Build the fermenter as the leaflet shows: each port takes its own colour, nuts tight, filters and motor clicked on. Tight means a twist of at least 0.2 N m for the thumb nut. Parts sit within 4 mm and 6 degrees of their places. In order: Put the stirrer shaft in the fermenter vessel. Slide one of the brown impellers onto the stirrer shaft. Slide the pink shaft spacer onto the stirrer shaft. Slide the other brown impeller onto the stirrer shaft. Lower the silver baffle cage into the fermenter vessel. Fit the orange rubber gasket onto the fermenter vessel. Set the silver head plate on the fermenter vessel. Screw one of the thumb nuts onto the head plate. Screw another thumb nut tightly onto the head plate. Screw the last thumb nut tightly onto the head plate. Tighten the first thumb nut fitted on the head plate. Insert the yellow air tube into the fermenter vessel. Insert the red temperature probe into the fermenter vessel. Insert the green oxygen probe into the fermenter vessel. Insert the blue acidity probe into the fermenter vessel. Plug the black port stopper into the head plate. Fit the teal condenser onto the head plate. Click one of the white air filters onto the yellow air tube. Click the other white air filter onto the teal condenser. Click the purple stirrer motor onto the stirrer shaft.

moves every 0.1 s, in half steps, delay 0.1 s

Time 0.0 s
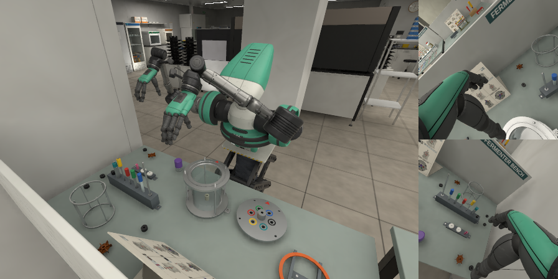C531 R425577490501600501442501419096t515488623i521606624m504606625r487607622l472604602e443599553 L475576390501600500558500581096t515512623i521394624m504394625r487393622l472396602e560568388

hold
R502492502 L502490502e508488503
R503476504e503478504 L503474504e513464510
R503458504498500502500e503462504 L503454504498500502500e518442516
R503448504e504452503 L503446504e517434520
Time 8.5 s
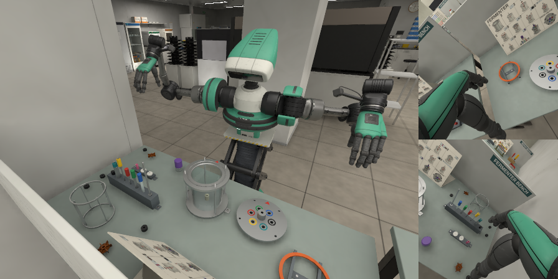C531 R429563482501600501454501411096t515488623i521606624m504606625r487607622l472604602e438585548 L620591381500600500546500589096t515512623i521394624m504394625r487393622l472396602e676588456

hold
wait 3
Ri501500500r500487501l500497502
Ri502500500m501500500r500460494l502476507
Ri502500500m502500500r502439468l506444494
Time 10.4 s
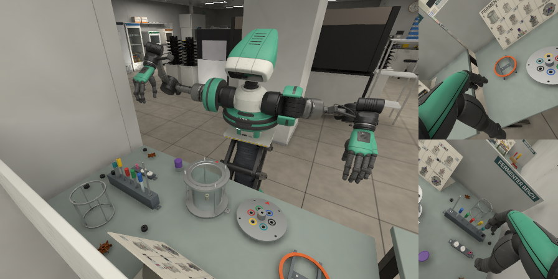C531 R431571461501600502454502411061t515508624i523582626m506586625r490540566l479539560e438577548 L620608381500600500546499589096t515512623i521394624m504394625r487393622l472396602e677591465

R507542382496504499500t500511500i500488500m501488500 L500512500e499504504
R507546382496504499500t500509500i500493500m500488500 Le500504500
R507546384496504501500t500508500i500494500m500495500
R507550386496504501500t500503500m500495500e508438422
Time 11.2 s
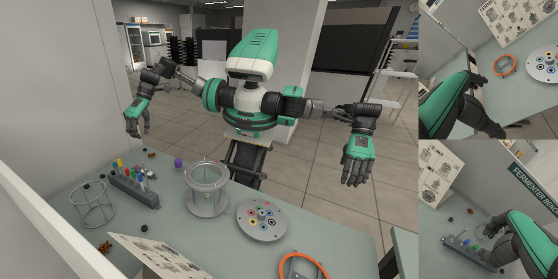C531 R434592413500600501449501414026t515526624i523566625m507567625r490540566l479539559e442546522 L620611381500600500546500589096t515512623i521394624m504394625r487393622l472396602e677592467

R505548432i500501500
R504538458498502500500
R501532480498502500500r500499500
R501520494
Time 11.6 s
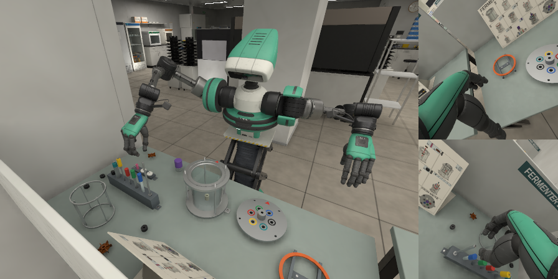C531 R435602401501600501448501415026t515526624i523567625m507568625r490541566l479539559e444545507 L620611381500600500546500589096t515512623i521394624m504394625r487393622l472396602e677592467

Rl500500501
R500500500
hold
R500500500
R500512502
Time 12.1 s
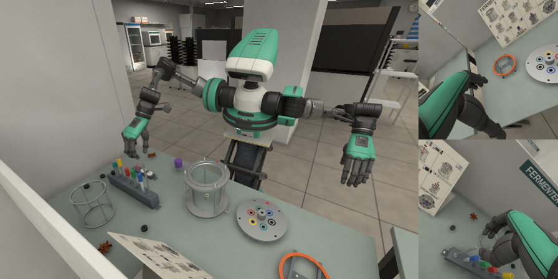C531 R435604400500600500447500415026t515526624i523567625m507568625r490540566l478539560e444545506 L620611381500600500546500589096t515512623i521394624m504394625r487393622l472396602e677592467

R499530504
R499546504
R500550502
R500546502
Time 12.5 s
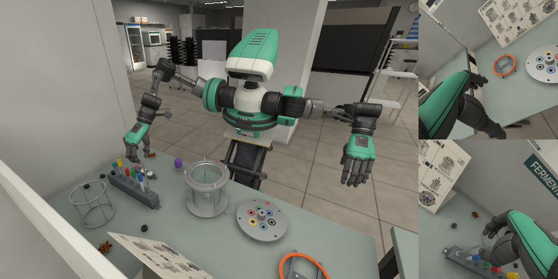C531 R435611401500600500447500415026t515526624i523567625m507568625r490540566l478539560e443546506 L620611381500600500546500589096t515512623i521394624m504394625r487393622l472396602e677592467

R500540502
R500524500
R500510500
hold
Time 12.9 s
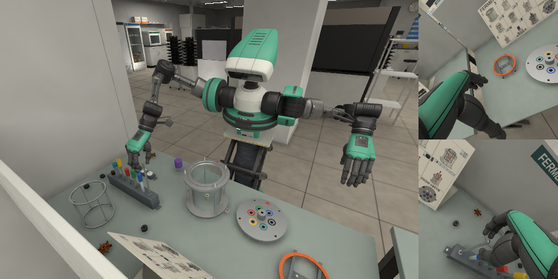C531 R435618401500600500447500415026t515526624i523567625m507568625r490540566l478539560e442548505 L620611381500600500546500589096t515512623i521394624m504394625r487393622l472396602e677592467

hold
Rt500501500m500499500
Rt500505500i500496500m500495500
Rm500495500
Rt500504500i500496500m500495500
Rt500504500i500496500m500495500
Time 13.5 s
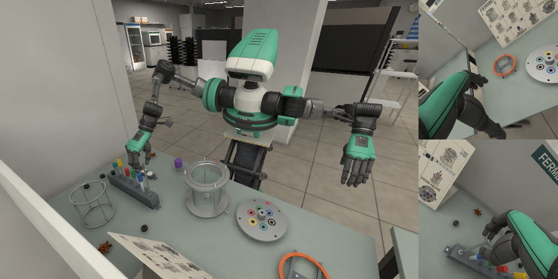C531 R435619401500600500447500415019t515530624i523564625m507564625r490540566l478539560e442548505 L620611381500600500546500589096t515512623i521394624m504394625r487393622l472396602e677592467

Rt500504500i500496500m500495500
Rt500504500i500496500m500494500
Rt500504500i500495500m500494500
Rt500504500i500495500m500494500
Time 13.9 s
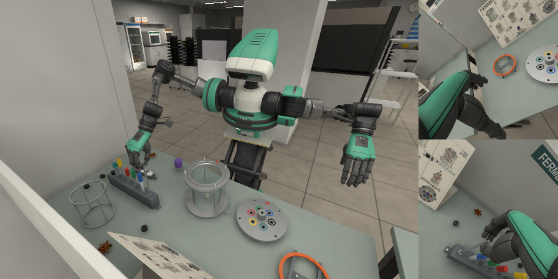C531 R435619401500600500447500415009t515534624i523560625m507558626r490540566l478539560e442548505 L620611381500600500546500589096t515512623i521394624m504394625r487393622l472396602e677592467

Rt500504500i500495500m500495500
Rt500499500i500495500m500499499
Rt500499500
Rt500505498i500499499m500497499r500501499l501500499
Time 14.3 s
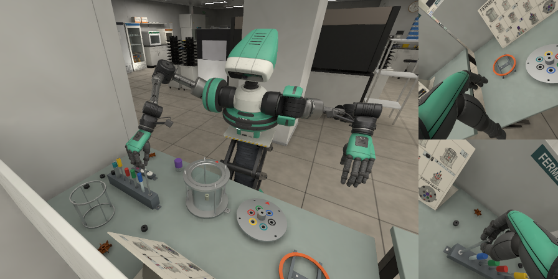C531 R435618401500600500447500415001t515537625i524555626m507552626r490540566l478539560e442548505 L620611381500600500546500589096t515512623i521394624m504394625r487393622l472396602e677592467

Rt500507498r500500497l501500497
hold
Ri499499499r500500497l500500497
R502494500t500503499i499497499r500501498
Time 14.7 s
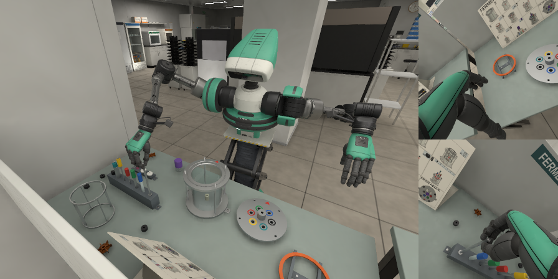C531 R435619401500600500447500415000t515539624i524555625m507550625r490540564l479539558e442548505 L620611381500600500546500589096t515512623i521394624m504394625r487393622l472396602e677592467

R500486500r500501498l500501498
R500476500r500501498
R500470500
R504462501t501504499
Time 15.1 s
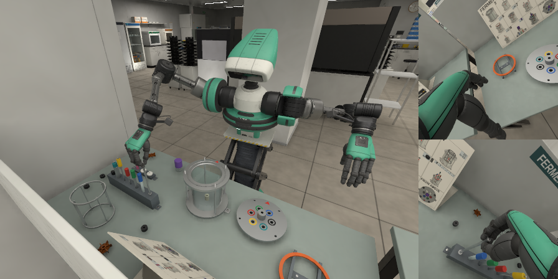C531 R435616401500600500447500415000t515539624i524555625m507550625r490541561l479540555e443548505 L620611381500600500546500589096t515512623i521394624m504394625r487393622l472396602e677592467

R506454501m499499499
R512448502t501505499i499497499r500501499l500500499
R520444501
R532440502r500501498
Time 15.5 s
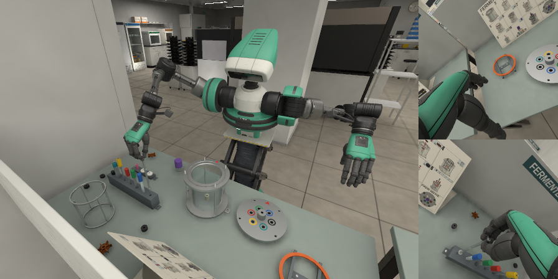C531 R436607401500600500447500415000t515539624i524555625m506550625r490541561l479540555e444545507 L620611381500600500546500589096t515512623i521394624m504394625r487393622l472396602e677592467

R540434501i499496499
R552426503
R562420502
R574418504e517480496
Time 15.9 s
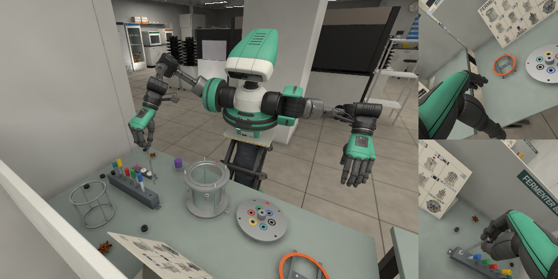C531 R444593401500600500447500415000t515540624i524555626m506550625r490542559l478540554e447540508 L620611381500600500546500589096t515512623i521394624m504394625r487393622l472396602e677592467

R582420505e515484490
R588430506e516486484
R596440505e517486478
R602458507e516490472
